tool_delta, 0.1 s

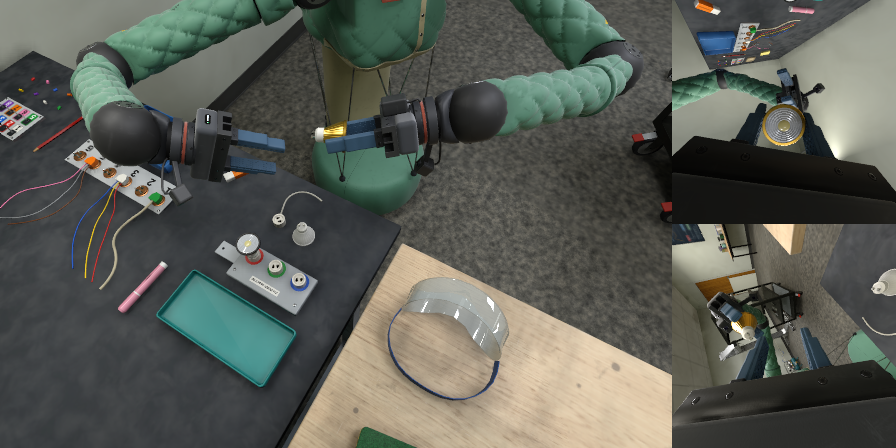R -115 465 391, 90 41 13, -41 91 -6, 46. L -11 432 399, -98 20 -3, -6 -45 -89, 49. Camera 725, -2 87 49, 100 2 0

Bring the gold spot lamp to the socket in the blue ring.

R503523493485494489500 L500500500511512510490
